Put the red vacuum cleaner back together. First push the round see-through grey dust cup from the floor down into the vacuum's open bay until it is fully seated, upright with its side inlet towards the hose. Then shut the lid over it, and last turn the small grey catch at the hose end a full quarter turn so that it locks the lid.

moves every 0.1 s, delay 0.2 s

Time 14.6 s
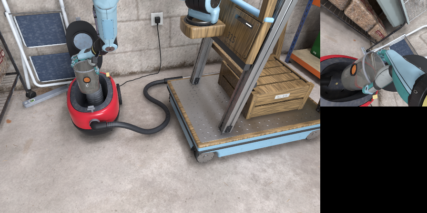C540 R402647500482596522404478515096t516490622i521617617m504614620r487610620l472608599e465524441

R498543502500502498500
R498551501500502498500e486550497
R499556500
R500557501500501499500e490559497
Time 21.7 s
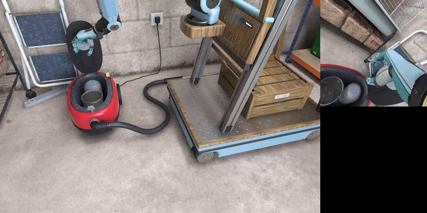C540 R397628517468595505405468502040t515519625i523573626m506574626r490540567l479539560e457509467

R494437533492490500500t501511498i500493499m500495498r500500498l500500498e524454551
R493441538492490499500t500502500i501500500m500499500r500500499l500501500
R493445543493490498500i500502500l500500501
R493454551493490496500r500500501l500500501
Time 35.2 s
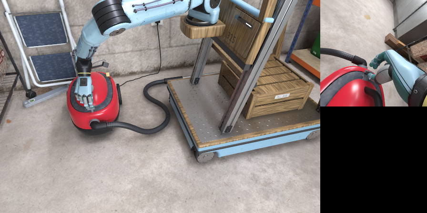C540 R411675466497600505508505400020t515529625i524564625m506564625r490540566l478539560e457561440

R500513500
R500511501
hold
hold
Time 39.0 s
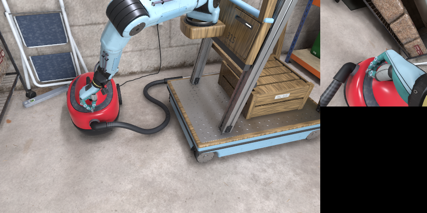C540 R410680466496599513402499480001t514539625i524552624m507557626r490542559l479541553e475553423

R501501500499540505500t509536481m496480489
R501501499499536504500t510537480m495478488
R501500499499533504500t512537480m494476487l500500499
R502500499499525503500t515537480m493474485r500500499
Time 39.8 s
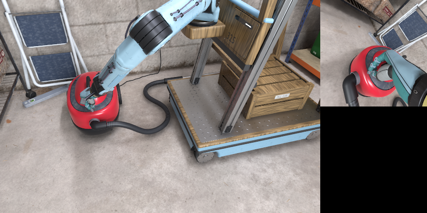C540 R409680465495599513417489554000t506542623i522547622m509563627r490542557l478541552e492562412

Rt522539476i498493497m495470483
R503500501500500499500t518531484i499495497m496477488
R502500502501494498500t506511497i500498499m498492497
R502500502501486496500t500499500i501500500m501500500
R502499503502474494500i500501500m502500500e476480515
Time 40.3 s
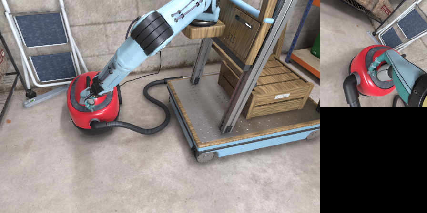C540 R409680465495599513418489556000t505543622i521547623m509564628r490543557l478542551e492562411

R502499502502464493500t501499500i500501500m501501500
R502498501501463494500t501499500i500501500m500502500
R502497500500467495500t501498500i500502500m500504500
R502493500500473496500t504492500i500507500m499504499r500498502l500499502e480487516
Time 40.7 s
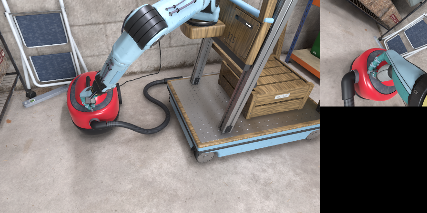C540 R410680465496599514406492534002t505540623i522550623m509564628r490543556l478542551e486558415

R502487500499478498500t506494500i500505500m498499499r500498504l500498503
R504474498497483503500t506494501i500509501m498500499r500499504l500499503
R506461497495487509500t505494501i501509501m499502499r500500504l501499505
R511452495493489514500t504492501i501511501m499506499r500500503l501499504
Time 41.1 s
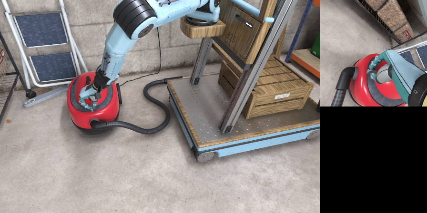C540 R410679466496599514400496501013t509534623i523556623m508567627r490541559l478541553e479552420

R515450495492491515500t503490501i501511501m499508499r500500503
R519453494491492515500t501489501i500512501m499510500r500500502l500500502
R520459495492493513500t501489500i500512500m500511500r500500502e518492490
R518467496493494511500t500488500i500511500m500511500l501500501
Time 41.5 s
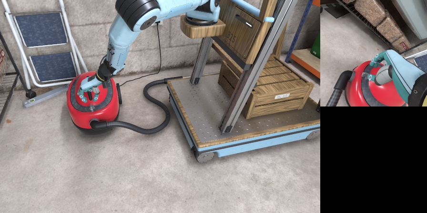C540 R412665464483598506402484488030t514526624i524569625m507572625r490541563l478539558e483546418

R515476496495495508500t500488500i500511500m500511500r500499501
R510484498497497505500t500488500i500511500m500511500r500499501
Rt500489500i500511500m500511500
Rt500489500i500511500m500511500
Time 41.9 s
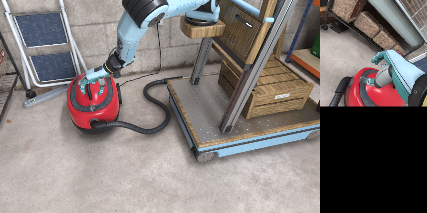C540 R418653462470595496406470483058t515511625i524583625m507586626r490541565l479539559e488543416

Rt500489500i500508501m500510500
R500499500t501489499i500510499m500510499
Rt501491498i500508498
Rm500504500
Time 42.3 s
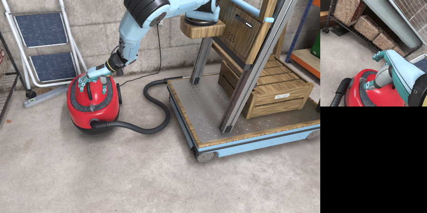C540 R419652462469595494407468482087t514497625i524598626m507600626r490540566l479539559e489543415

Rt500497499
Ri500501500
hold
hold
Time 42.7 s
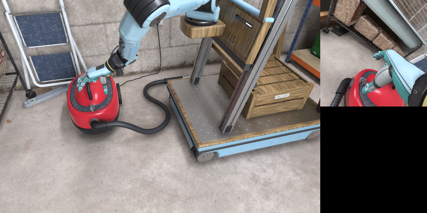C540 R419652462469595494407468482096t515488623i524606624m507607625r490540566l479539559e489543415

hold
hold
hold
hold
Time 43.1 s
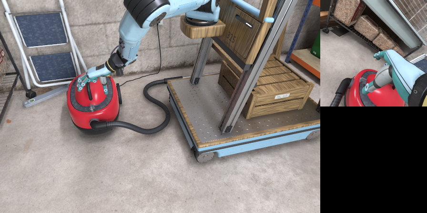C540 R419652462469595494407468482096t515488623i524606624m507607625r490540566l479539559e489543415

hold
hold
hold
hold
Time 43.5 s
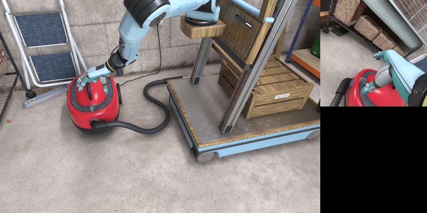C540 R419652462469595494407468482096t515488623i524606624m507607625r490540566l479539559e489543415

done
